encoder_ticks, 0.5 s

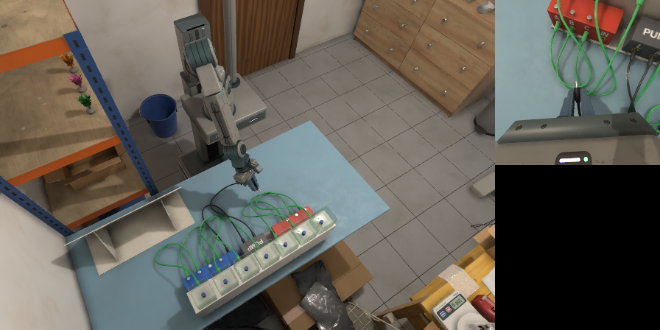R joints 42 28 28 127 31 11 -75, 515 -77 113, 38 20 -90, 45 -89 -1, 11. Torso joints 509. Base. Camera 1020 -444 1266, -45 29 -84, 52 85 2
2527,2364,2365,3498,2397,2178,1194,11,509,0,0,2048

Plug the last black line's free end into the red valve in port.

2190,2440,2060,3371,2464,2141,1500,0,509,0,0,2048
